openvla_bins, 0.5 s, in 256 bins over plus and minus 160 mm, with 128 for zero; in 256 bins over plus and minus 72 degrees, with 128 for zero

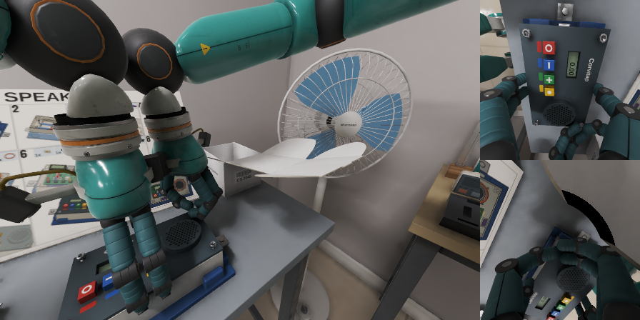R -85 95 298, 9 90 44, 93 8 -35, 0, tips 0 -9 129, 12 4 129, -12 8 130. L -128 126 215, 2 93 38, -58 -30 76, 97, tips 0 59 145, 12 -55 147, -12 -55 146. Base. Head -46 22. Camera 254, 0 -93 -37

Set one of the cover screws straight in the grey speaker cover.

130 125 130 128 128 128 1 128 128 128 128 128 128 128 128 128 128 128 128 128 128 128 166 128 128 128 128 128 128 128 128 128 128 128 128 128 128
